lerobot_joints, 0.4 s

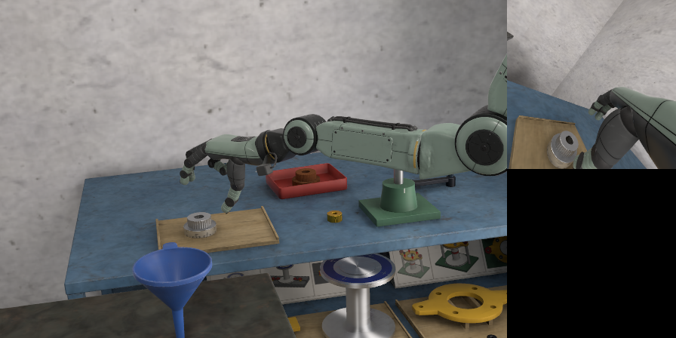R joints -51 16 76 7 -24 -8, 506 575 96, 30 42 -86, 50 70 51, 85, tips 19 4 149, 31 108 150, 8 108 150, -13 48 79. Torso joints 780. Camera -846 583 584, 95 -7 -32, -10 -99 -6
{"j1.pos": -50.9, "j2.pos": 16.4, "j3.pos": 75.6, "j4.pos": 7.0, "j5.pos": -24.3, "j6.pos": -7.7, "grip.pos": 73, "thumb_x.pos": 19.5, "thumb_y.pos": 4.3, "thumb_z.pos": 148.9, "index_x.pos": 31.2, "index_y.pos": 107.9, "index_z.pos": 150.1, "middle_x.pos": 8.4, "middle_y.pos": 108.0, "middle_z.pos": 150.3, "ring_x.pos": -13.2, "ring_y.pos": 48.3, "ring_z.pos": 79.4, "t1.pos": 780.0}

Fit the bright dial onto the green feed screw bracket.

{"j1.pos": -51.8, "j2.pos": 16.6, "j3.pos": 74.5, "j4.pos": 8.1, "j5.pos": -22.3, "j6.pos": -8.8, "grip.pos": 74, "thumb_x.pos": 19.0, "thumb_y.pos": 4.3, "thumb_z.pos": 148.8, "index_x.pos": 31.2, "index_y.pos": 108.1, "index_z.pos": 150.1, "middle_x.pos": 8.3, "middle_y.pos": 108.1, "middle_z.pos": 150.4, "ring_x.pos": -13.3, "ring_y.pos": 48.3, "ring_z.pos": 79.5, "t1.pos": 780.0}
